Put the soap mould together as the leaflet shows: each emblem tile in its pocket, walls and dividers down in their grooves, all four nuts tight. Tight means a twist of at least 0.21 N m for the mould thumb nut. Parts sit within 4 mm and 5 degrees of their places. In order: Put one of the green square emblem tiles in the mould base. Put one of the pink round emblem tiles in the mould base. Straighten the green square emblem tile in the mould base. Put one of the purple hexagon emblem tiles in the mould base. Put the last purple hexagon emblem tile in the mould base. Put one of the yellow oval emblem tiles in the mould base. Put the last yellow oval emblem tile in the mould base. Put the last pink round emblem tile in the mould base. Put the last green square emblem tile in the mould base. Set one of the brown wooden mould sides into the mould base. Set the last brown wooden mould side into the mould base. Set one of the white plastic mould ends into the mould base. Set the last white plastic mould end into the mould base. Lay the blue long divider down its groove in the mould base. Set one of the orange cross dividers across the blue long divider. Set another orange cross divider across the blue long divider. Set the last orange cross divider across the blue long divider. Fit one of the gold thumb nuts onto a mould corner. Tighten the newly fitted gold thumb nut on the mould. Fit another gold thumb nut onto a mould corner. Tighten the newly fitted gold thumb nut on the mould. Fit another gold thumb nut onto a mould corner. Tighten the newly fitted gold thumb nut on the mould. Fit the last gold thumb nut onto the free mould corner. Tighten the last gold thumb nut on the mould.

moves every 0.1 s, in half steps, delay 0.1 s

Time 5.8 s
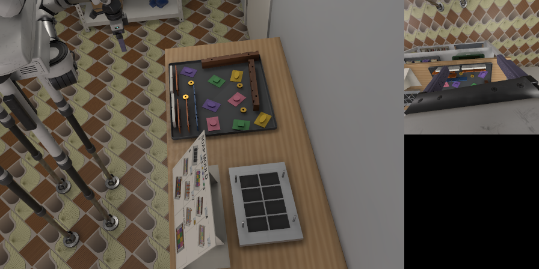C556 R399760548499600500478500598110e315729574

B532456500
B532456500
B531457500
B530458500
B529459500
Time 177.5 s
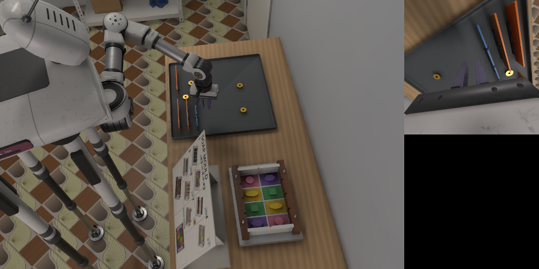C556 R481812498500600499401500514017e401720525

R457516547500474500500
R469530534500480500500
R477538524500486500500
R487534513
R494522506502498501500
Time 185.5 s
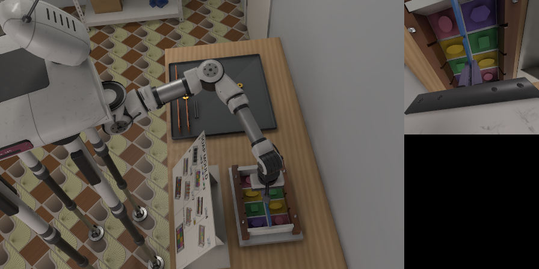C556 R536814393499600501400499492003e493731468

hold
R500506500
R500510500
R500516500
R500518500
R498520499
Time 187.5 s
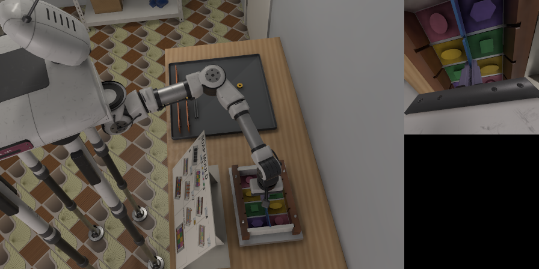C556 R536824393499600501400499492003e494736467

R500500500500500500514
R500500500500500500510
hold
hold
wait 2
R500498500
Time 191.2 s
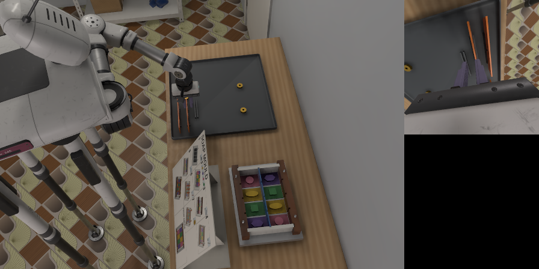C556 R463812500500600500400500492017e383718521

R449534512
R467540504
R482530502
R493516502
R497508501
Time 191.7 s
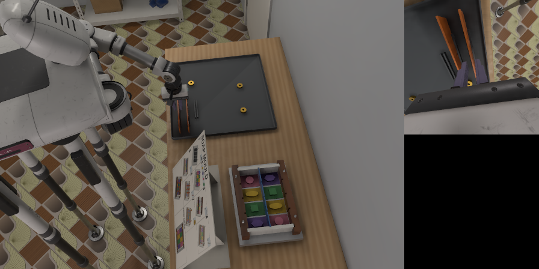C556 R451820503500600500400500492017e372720517

hold
hold
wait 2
R500508500
R500518500
R500528500
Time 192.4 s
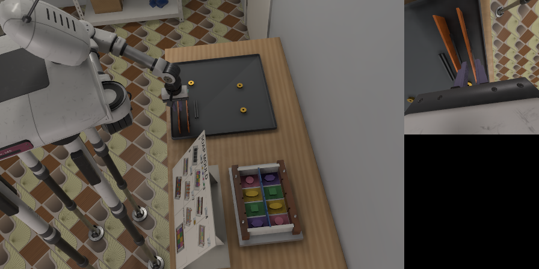C556 R451822503500600500400500492017e372721517

R500530500
R500524500
R500512500
R500504500
hold
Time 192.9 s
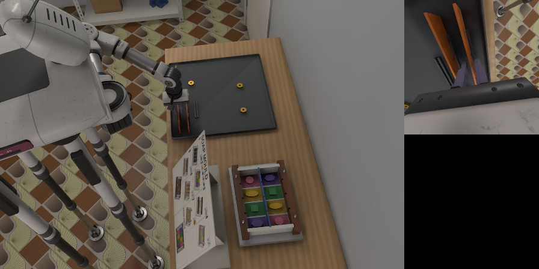C556 R451827503500600500400500492017e373725519

R500500500500502500483
hold
R500500500500500500500
hold
hold
hold
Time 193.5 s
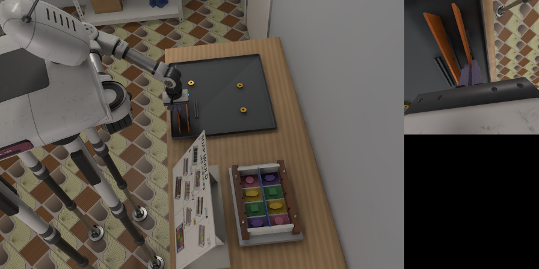C556 R451828503500600500400500492003e373725519

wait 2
R500494500
R500484500
R500464500
R501442498
R506428496500498500500
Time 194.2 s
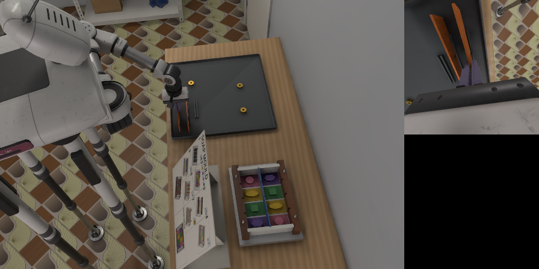C556 R451822503500600500400500492003e373722518

R514426490500494500500e485480489
R532438481500490500500e504510506
R550454472498484499500e536508519
R570476461498478499500e574502531
R583492450500472500500
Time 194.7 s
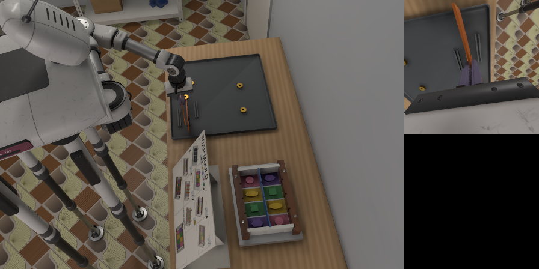C556 R457807499500600500401500485003e374718517

R588500441500470500500
R588500439501470498500
R586500434499470497500
R585498432499470497500
R581498430500468500500
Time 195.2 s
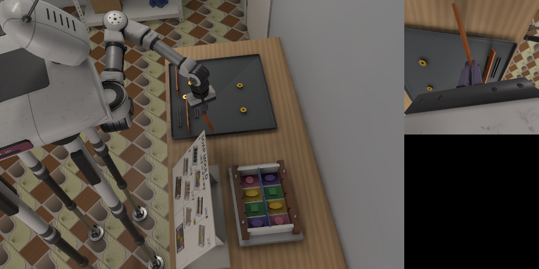C556 R482806482500600500410500456003e404718525

R578500427500468500500
R575500422501470498500
R572500419499470497500
R566498417498468499500
R563498414498468499500
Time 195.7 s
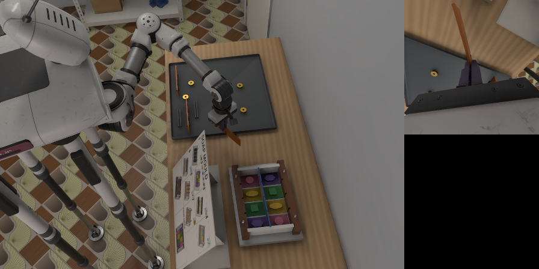C556 R502806462499600500427500432003e436719521

R562500411501470498500
R556500409501470498500
R552500408498470499500
R549500405498470499500
R544500403500470500500
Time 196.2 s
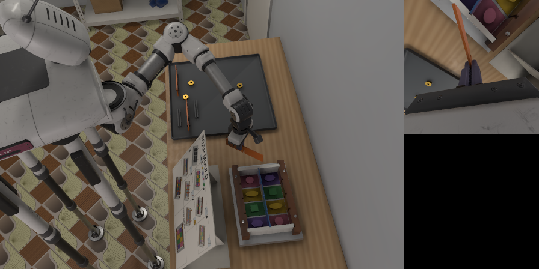C556 R518806437499600500449500414003e462721507

R541498400501468498500
R537498398499468497500
R532498399498470499500
R528500398500470500500
R525500396500470500500
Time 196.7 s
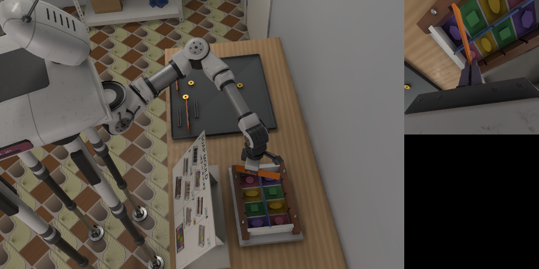C556 R527806413499600500473500404003e481723487

R520500399500470500500
R516498404499472497500
R513498413499476497500
R510500427500480500500
R507510448500484500500
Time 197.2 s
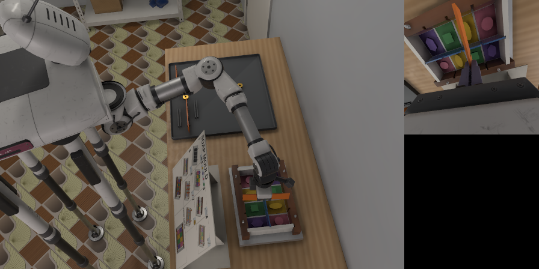C556 R532806387499600501499501400003e493724465

R505518466500490500500
R502520482498494499500
R501516492
hold
R501502498
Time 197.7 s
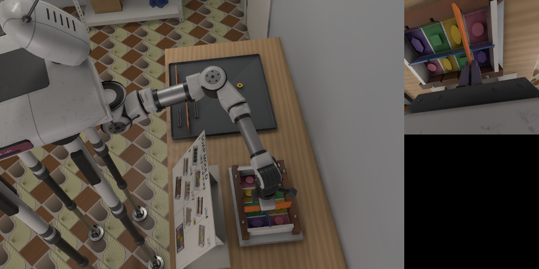C556 R533810378499600500509501400003e496727457

hold
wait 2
R502502501501502503500
R502504501502502507500
R502506501499500508500
R502508501500500506500
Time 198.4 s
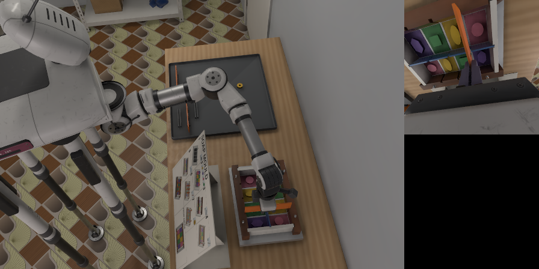C556 R533810378497600501508501400003e496729456

R502508501
R500506500
R502504501
R504504501
R502504501499500497500
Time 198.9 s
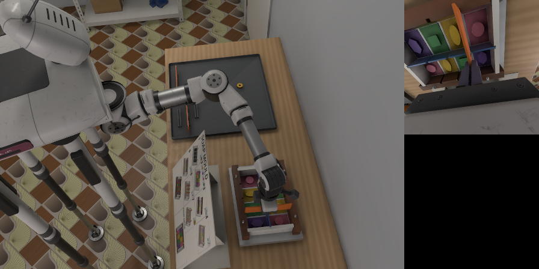C556 R534812378494600501508502400003e496730455

R500504500499500496500
R498504499500500494500
R498506499500500494500
R498506499
R498506499501500498500
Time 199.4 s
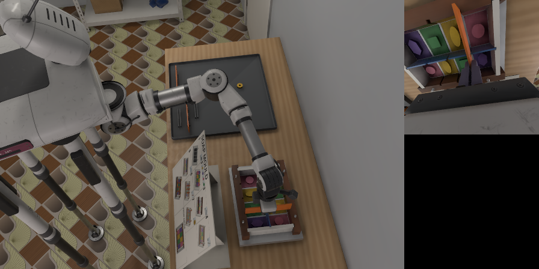C556 R534813378498600501508501400003e496730456

R500506500501502498500
R500504500
hold
hold
R500504500
R500508500
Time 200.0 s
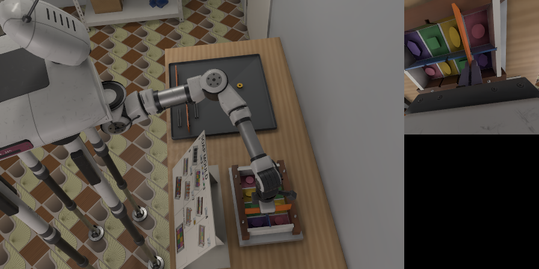C556 R534814378499600501507501400003e496730456

R500510500
R500510500
R498512499
R498512499
R500512500
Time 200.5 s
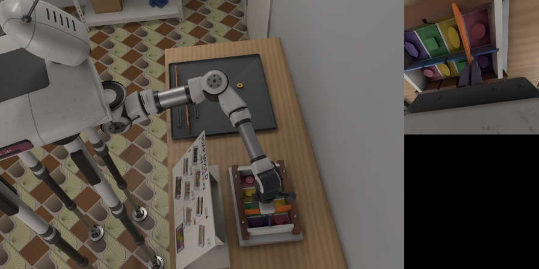C556 R533817378499600501507501400003e496731456

R500512500
R500512500
R500512500
R500512500
R500510500
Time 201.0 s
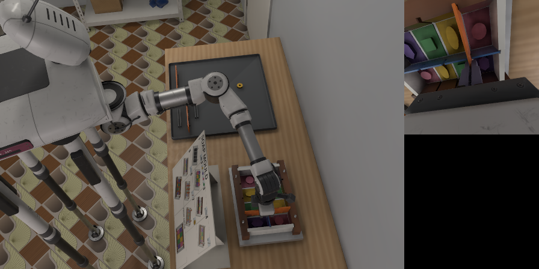C556 R533820378499600501507501400003e497733456

R500510500
R500510500500498500500
R500512500
R500512500
R500510500
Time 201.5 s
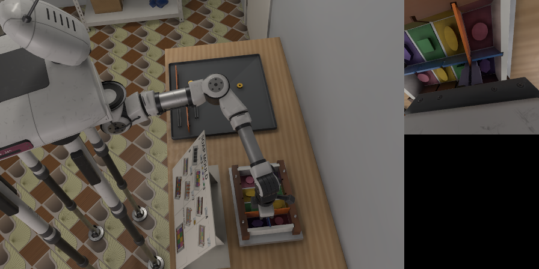C556 R533823378499600501508501400003e497735455

hold
hold
R500500500500500500500
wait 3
R500500500500500500514
R500500500500500500510
hold
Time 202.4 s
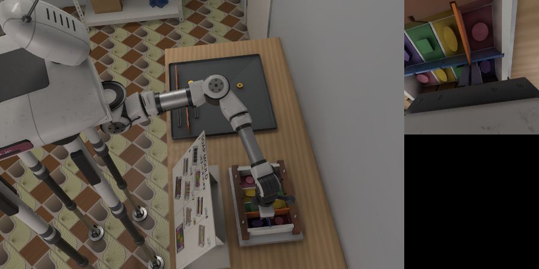C556 R533824378498600501508501400003e497735455

hold
hold
hold
R500498500
R500494500
R500482500499500497500
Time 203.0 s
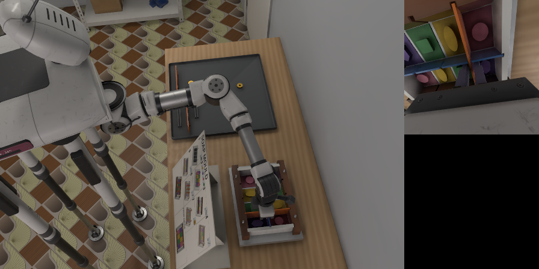C556 R533824378498600501508501400013e497735455

R500462500
R498450506500502500504
R497454516502506501500
R493468532500510500500
R488482553500516500500
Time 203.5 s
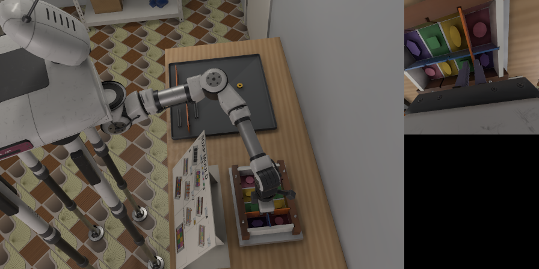C556 R533814380499600501506501400013e496730458

R483494575500522500500
R478500590500528500500
R475502599499532502500
R470502602501532503500
R467500603502532501500
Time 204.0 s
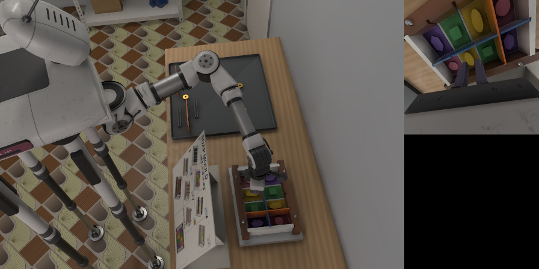C556 R528812400500600500484500401017e488726477

R465500602500532500500
R464500600500532500500
R460500598502532501500
R456500597502532501500
R453500596501532503500
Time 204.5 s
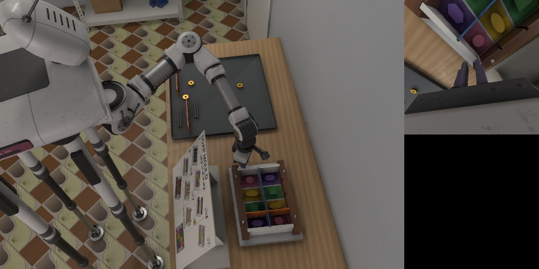C556 R519812427500600500455500410017e472723499

R451500595499532502500
R449502595500532500500
R446502591502532501500
R444500591502532501500
R442500590499532502500
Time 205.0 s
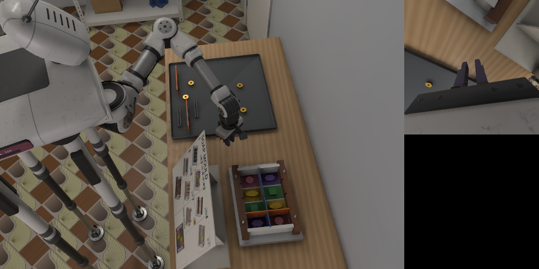C556 R505812453500600500431500428017e449720515

R438500589499532502500
R435500586502532501500
R434500583502532501500
R432502582500532500500
R431502580500532500500
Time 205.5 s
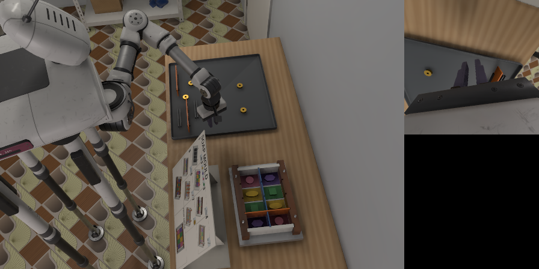C556 R488812476500600500412500452017e420717524

R429500577501532503500e390506501
R429500573501532503500e389526498
R431504567500528500500e396526490
R438512557500524500500
R451522545501520503500
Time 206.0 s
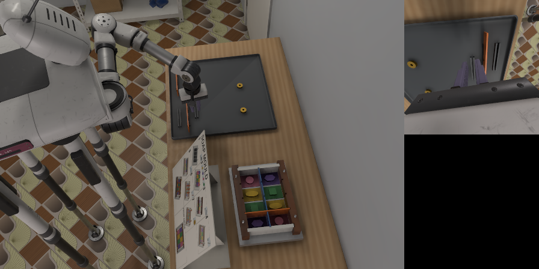C556 R470812496500600499402500479017e390720523

R466534531499516502500
R478538522500510500500
R487530513
R494516504
hold
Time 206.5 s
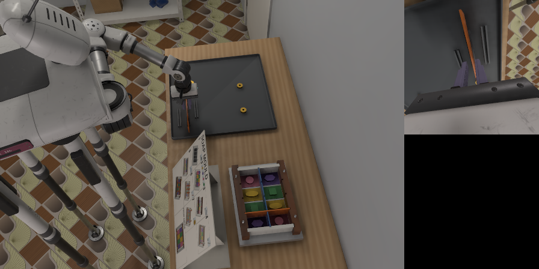C556 R461820504500600499400500491017e381723522

R500502500
hold
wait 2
R500508500500502500500
R497516501502504501500
R497526501
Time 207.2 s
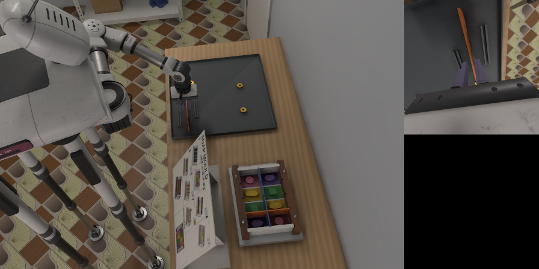C556 R461821504500600500400500491017e381724522

R500530500
R500524500
R500512500
R500506500
R500502500
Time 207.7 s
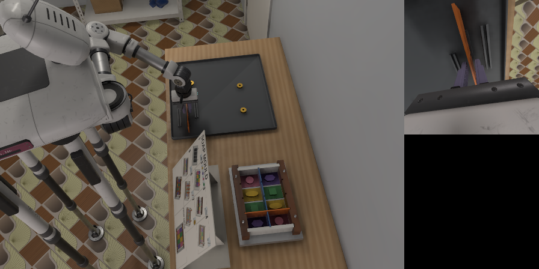C556 R461827504500600500400500493017e382728523

hold
R500500500500500500483
hold
R500500500
hold
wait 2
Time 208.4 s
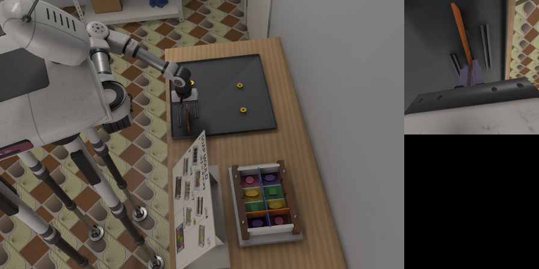C556 R461828504500600500400500493004e382728523

hold
hold
R500492500
R500482500
R500462500
R501442498
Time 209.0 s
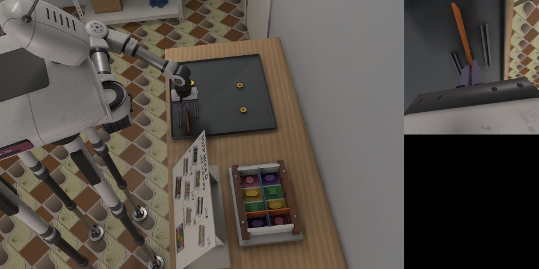C556 R461825504500600500400500492003e382727523

R504428495500498500500
R512424489498494499500
R529436478498488499500
R546454465500482500500
R564476450500474500500
